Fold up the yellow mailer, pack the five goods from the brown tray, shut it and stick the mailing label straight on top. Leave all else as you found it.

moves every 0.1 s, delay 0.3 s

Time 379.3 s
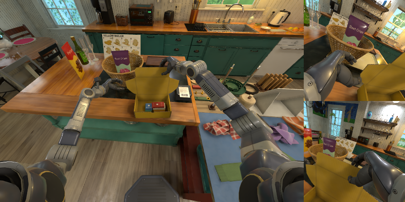C549 R516597397449579533492457590034t515521624i524571625m506569626r490541565l479539560e590593296 L446627396583547530531506405052t515486624i523419625m506420625r490460566l479461560e410617278 E500549

Rt500505500i500495500m500494500
Rt500505500i500495500m500494500
Rt500505500i500495500m500494500
Rt499505500i500495500m500494499
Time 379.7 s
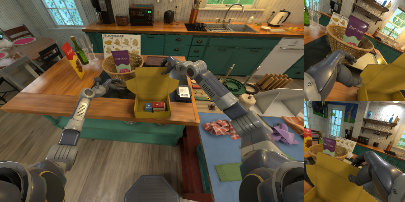C549 R516597397449579533492457590023t515526624i524565625m506562626r490541565l479539560e590593296 L446627396583547530531506405052t515486624i523419625m506420625r490460566l479461560e410617278 E500549

Rt499505500i500495500m500494499
Rt500505500i500495500m500495500
Rt500505500i500495500m500497500
Rt500505500i500499500
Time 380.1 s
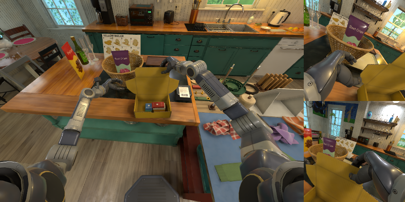C549 R516597397449579533492457590011t515531625i524559625m506555626r490541565l479539560e590593296 L446627396583547530531506405052t515486624i523419625m506420625r490460566l479461560e410617278 E500549

Rt500505500
Rt500505498i499495498m500497498
Rt501510496i498492497m499494497r500500499l500501498
Rt502516493i498489496m499491495r500500497l501500497
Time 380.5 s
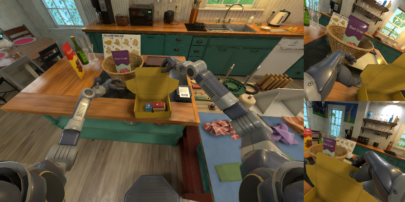C549 R516597397449579533492457590002t515537625i524557626m506551626r490541565l479539560e590593296 L446627396583547530531506405052t515486624i523419625m506420625r490460566l479461560e410617278 E500549

Rt502517493m499492496l501501497
Rr500500497l501501497
hold
R499504496503501501500t501516494r500500497l500500498
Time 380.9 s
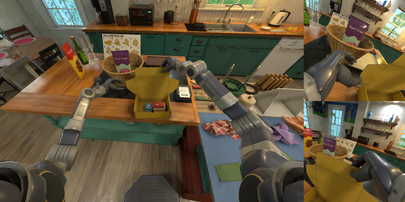C550 R516597397449579533492457590000t516538624i524554625m506549624r490541562l479539557e590593296 L446627396583547530531506405052t515486624i523419625m506420625r490460566l479461560e410617278 E500549

R499506489510501501500l500500498
R499507483515500501500r500501497l500500498
R499509482517499502500
R499510483516499502500t500515495r500501498l500501498
R498512485515500501500
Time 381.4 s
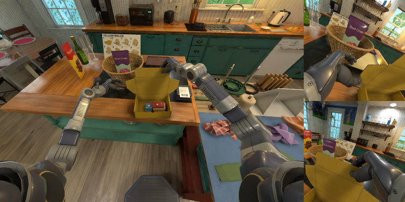C550 R516597395448576539493451587000t516538624i524555625m506549625r490541559l479540554e590597293 L446627396583547530531506405052t515486624i523419625m506420625r490460566l479461560e410617278 E500549

R498514487515500502500t499514495i497489496r499501498
R498517488515500502500
R498520491516500502500
R498523494516500502500t500514495i498489496l500501499
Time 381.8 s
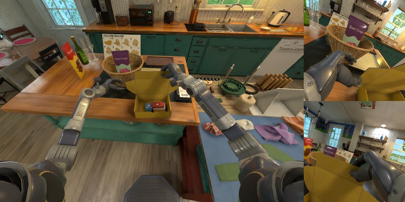C549 R516598388447561559494428569000t517539624i524556626m506550625r490543557l478541552e588614278 L446627396583547530531506405052t515486624i523419625m506420625r490460566l479461560e410617279 E500549

R498525498515500502500
R498526500514499502500
R498524501512499502500
R498521503510499501500i497493497m499488494
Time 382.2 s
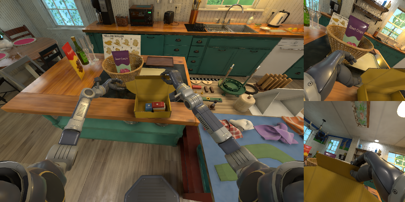C549 R517602384446542573496412548000t516541623i524555626m507552626r489544555l478542551e585621270 L446627397583547530531506405052t515486624i523419625m506420625r490460566l479461560e410617279 E500549

R498519505508499500500
R498518507506500500500t503515494i498495498m498488495
R498514506503500500500
R498511504i500496499m497487494
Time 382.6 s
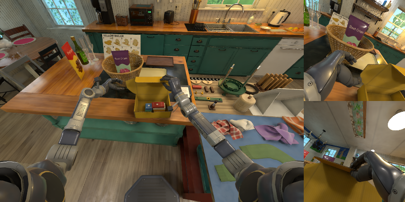C549 R516610385445526579497405530000t515539624i523552625m508553626r489543555l478542551e583621271 L446627396583547530531506405052t515486624i523419625m506420625r490460566l479461560e410617278 E500549

hold
hold
hold
R498506500t502507498i499498499m499492497
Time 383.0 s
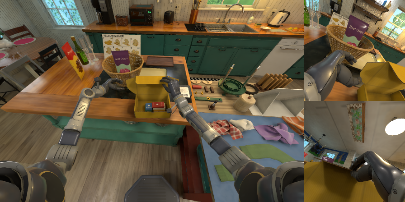C549 R516612387445521581498403524000t514540624i524553625m507557627r489543555l478542551e581621273 L446627396583547530531506405052t515486624i523419625m506420625r490460566l479461560e410617278 E500549

Rt499500500i499500500m499500500
Rt500498500i500502500m500501500
Rt500497500i500502500m500502500
Rt500496500i500503499m500502499
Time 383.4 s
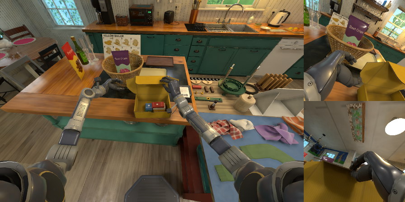C549 R516612387445521581498403524001t515539624i524553625m508557627r489543555l478542551e581621273 L446627396583547530531506405052t515486624i523419625m506420625r490460566l479461560e410617278 E500549

Rt500492500i501509500m499507498r500499502l500499501
Rt500484501i500519500m499514498r501496504l501497503
Rt501477501i500522499m499520497r500499505l500499504
Rt501483500i499519498m499518497r501497506l501499503
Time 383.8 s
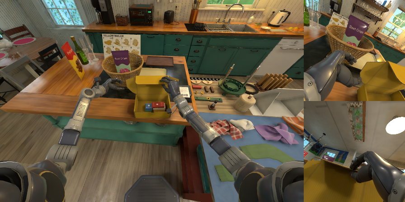C550 R516614387445522580498403525012t514535624i524559625m507563627r489543556l478542551e581621272 L446627396583547530531506405052t515486624i523419625m506420625r490460566l479461560e410617278 E500549

Ri499508500m500508500r500500508l501499506
Ri500501501m500500501r500499507
Rt500499500r500500505
Rr500500503
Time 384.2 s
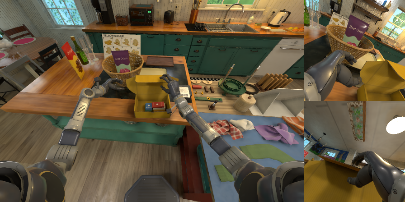C550 R516614387445523580497403526054t515514624i524582624m506584624r490540563l478539556e581621272 L446627396583547530531506405052t515486624i523419625m506420625r490460566l479461560e410617278 E500549

hold
R500498497m500498500
R500493493i500498500
R501491487i500497499
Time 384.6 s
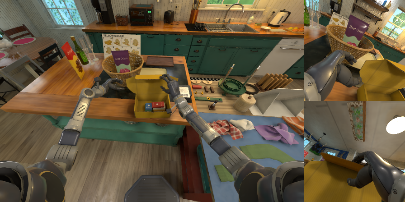C550 R516614387445523580498403526054t515513624i524582626m506582625r490540568l479539559e581621272 L446627396583547530531506405052t515486624i523419625m506420625r490460566l479461560e410617278 E500549

R502491482m500498499r500500499
R504492477
R507493473500500501500i499498500
R510495476497500502500m500501500r500500498
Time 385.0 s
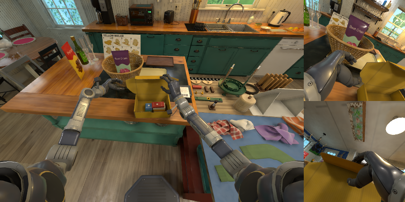C550 R516611383445523580497403526053t515513624i524581625m506581626r490540569l479539559e582622269 L446627396583547530531506405052t515486624i523419625m506420625r490460566l479461560e410617278 E500549

R512498484493501504500
R515500493489503506500i500501500
R517502499486503507500
R518502502485504508500m500499500
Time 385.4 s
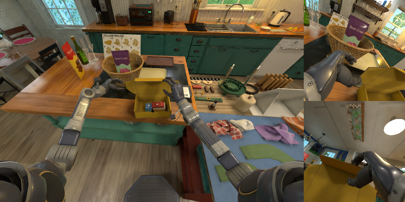C550 R520609372445525580501405531052t515513624i523579625m506581625r490540567l479539559e584626256 L446627396583547530531506405052t515486624i523419625m506420625r490460566l479461560e410617278 E500549

R518502502485504508500
R518502502485504508500m500498501
R518501502485504508500
R517502502485504508500
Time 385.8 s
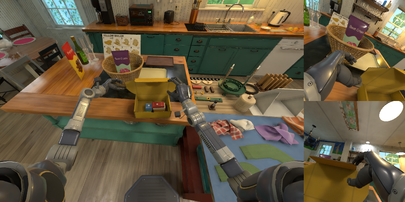C550 R528610373446536576515415551053t515513624i523580625m506581625r490540566l479539559e583627251 L446627396583547530531506405052t515486624i523419625m506420625r490460566l479461560e410617278 E500549

R518502502485504508500
R518502502485504508500m500500499
R518502501485504508500
R518502501485504508500
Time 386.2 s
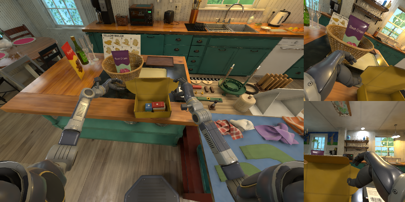C550 R536612374445546569528432568052t515513624i523580625m506580626r490540566l479539559e580628249 L446627396583547530531506405052t515486624i523419625m506420625r490460566l479461560e410617278 E500549

R518502502485504508500m500501500
R518502503485504508500
R518502503484504508500
R518502503485504508500
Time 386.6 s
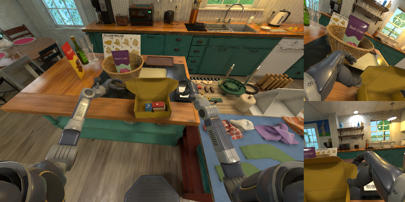C550 R543613374442553562539451578052t515513624i523580625m506580625r490540566l479539559e579629251 L446627396583547530531506405052t515486624i523419625m506420625r490460566l479461560e410617278 E500549

R518502502485504508500e517489515
R517505505486502507500
R515508511490499507500
R511512518494495508500
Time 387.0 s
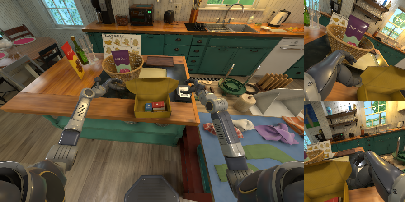C550 R550615376438559552549476584052t515513624i523580625m506580625r490540566l479539559e582626256 L446627396583547530531506405052t515486624i523419625m506420625r490460566l479461560e410617278 E500549

R508517525498490508500
R506520530502488508500e506485525
R506522533504487508500e492489533
R504517526504490507500
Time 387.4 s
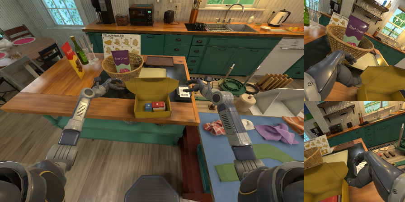C550 R556620383427556539544495590052t515513624i523580625m506580625r490540566l479539559e591618265 L446627396583547530531506405052t515486624i523419625m506420625r490460566l479461560e410617278 E500549

R501507512503495503500
R500501501
hold
hold
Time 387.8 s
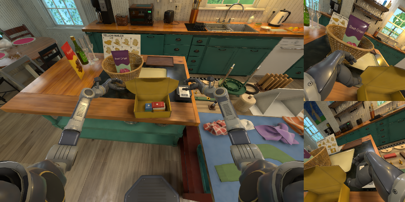C550 R557627393417547529531494595052t515513624i523580625m506580625r490540566l479539559e589615275 L446627396583547530531506405052t515486624i523419625m506420625r490460566l479461560e410617277 E500549

hold
R489500501 L512500499
R479499501 L524499498
R475499501 L529499497
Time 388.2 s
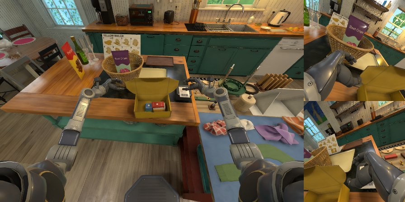C550 R557627394417547530531494595052t515513624i523580625m506580625r490540566l479539559e589615276 L446627396583547530531506405052t515486624i523419625m506420625r490460566l479461560e410617278 E500549

R475499501 L526499496501499500500e504502501
R475499501 L517499497
R477499501500499500500
R486499500
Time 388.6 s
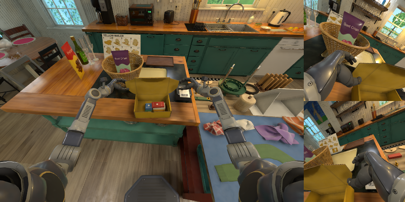C550 R549627395417547530531494595052t515513624i523580625m506580625r490540566l479539559e587616276 L456627395583547530531506405052t515486624i523419625m506420625r490460566l479461560e412619277 E500549

hold
hold
hold
hold
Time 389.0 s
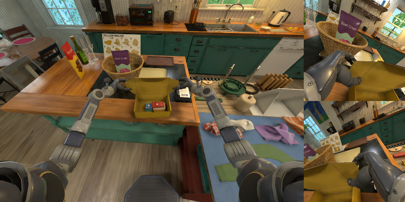C550 R541627396417547529530494595052t515513624i523580625m506580625r490540566l479539559e585616278 L459627395583547531532506406052t515486624i523419625m506420625r490460566l479461560e412619277 E500549

hold
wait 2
R500499498t500505500i500495500m500495500 Lt500494500i500505500m500505500
hold
Rt500505500m500495500 Li500505500m500505500
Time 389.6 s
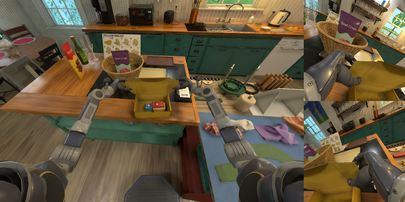C550 R541627396417547529530494595052t515513624i523580625m506580625r490540566l479539559e585616278 L459627395583547531532506405052t515486624i523419625m506420625r490460566l479461560e412619277 E500549

Rt500504500i500496500m500495500 Lt500496500i500505500m500505500
Rt500504500i500496500m500495500 Lt500496500i500505500m500505500
Rt500504500m500495500 Li500505500m500505500
Rt500504500i500496500m500495500 Lt500496500i500505500m500505500
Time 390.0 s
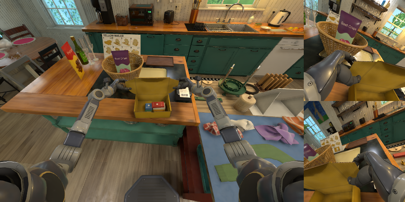C550 R541627395417547529530494595041t515518624i523575625m506575625r490540566l479539559e585616278 L459627395583547531532506405040t515481624i523425625m506426625r490460566l479461560e412619277 E500549

Rt500504500i500496500m500495500 Lt500496500i500505500m500505500
Rt500504500m500495500 Lt500496500i500505500m500505500
Rt500504500i500496500m500495500 Lt500496500i500505500m500505500
Rt500504500i500496500m500495500 Lt500496500i500505500m500505500
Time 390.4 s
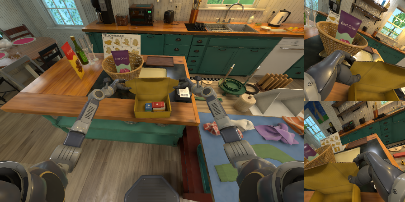C550 R541627395417547529530494595031t515523624i523570625m506568625r490540566l479539559e585616278 L459627395583547531532506405029t515476624i523432625m506432625r490460566l479461560e412619277 E500549

Rt500504500m500495500 Lt500496500i500505500m500505500
Rt500505500i500496500m500495500 Lt500495500i500505500m500505500
Rt500505500i500496500m500495500 Lt499496500i500505500m500505500
Rt500505500m500495500 Lt499495500i500505500m500505500
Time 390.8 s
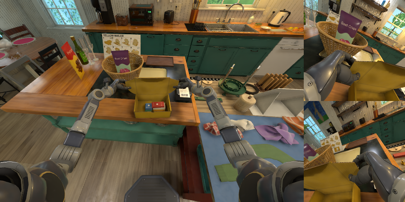C550 R541627395417547529530494595022t515527624i523566625m506563625r490540566l479539559e585616278 L459627395583547531532506405020t515472624i523437625m506437625r490460566l479461560e412619277 E500549

Rt500505500i500496500m500495500 Lt500495500i500505500m500505500
Rt499505500i500496500m500495500 Lt500495500i500505500m500505500
Rt499505500i500496500m500495500 Lt500495500i500506500m500505500
Rt500505500i500496500m500496500 Lt500495500m500501500
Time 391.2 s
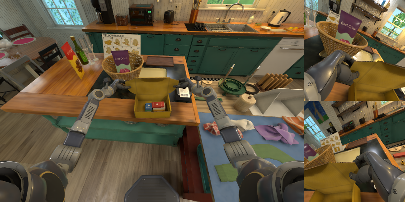C550 R541627395417547529530494595012t516533624i523562625m506557625r490540566l479539559e585616278 L459627395583547531532506405009t515467624i524443626m506444625r490460566l479461560e412619277 E500549

Rt500501500i500496501m500500499 Lt500497499i500501499m500502499
Rt500500499i500496500m500500499 Lt501492497i499503498m500504497r500500498l500500498
Ri500495500 Lt501488495i498505497m499507496r500500497l501500497
Rt500506499i500498499m500497499 Lt502486495i498506497m499508496
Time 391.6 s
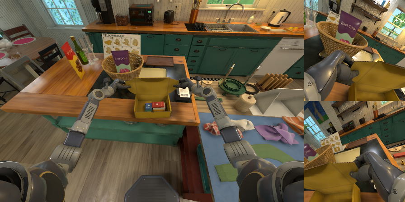C550 R541627395417547529530494595003t515537625i523556626m507553626r490540566l479539559e585616278 L459627395583547531532506406001t515463625i524448626m506446626r490460566l479461560e412619277 E500549

Rt501511497i499497498m499494498r500500498l500501498 Lr500500497l501499497
Rt502516495i499496497m499492496r500500497l501500497 Li499506498r500500497
Rt502515495i499495498m499491496r500500497l501500497 Ll500500498
Rr500500497l501501497 Lr500500497l500500498
